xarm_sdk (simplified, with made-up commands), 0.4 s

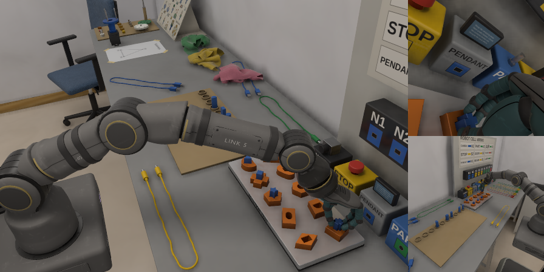R 651 -260 53, -1 1 -100, 84 -55 -2, 13, tips 12 26 104, 20 52 105, 5 50 105. Base. Camera 248 -642 635, 25 79 -56, 93 -35 -7
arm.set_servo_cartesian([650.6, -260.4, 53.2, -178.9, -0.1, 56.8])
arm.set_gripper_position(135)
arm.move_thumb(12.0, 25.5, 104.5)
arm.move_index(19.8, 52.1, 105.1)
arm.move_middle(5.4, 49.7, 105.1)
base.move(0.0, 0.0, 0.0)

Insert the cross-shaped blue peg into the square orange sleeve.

arm.set_servo_cartesian([649.9, -248.6, 78.7, -178.9, -0.1, 57.3])
arm.set_gripper_position(202)
arm.move_thumb(11.8, 22.1, 104.5)
arm.move_index(19.9, 55.6, 105.1)
arm.move_middle(5.4, 54.2, 105.1)
base.move(0.0, -0.1, 0.0)
